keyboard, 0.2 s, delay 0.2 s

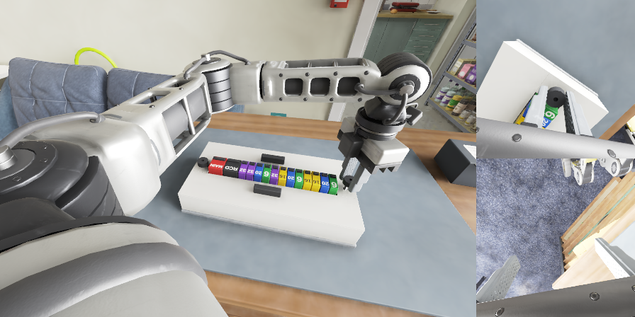R 430 112 -183, 0 100 0, -66 0 75, 110. L 233 315 306, 1 100 0, 16 0 -99, 25. Base. Head 49 40. Camera 412, 0 64 77, 100 0 0

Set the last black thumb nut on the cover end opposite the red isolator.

L> a1 e21 x14
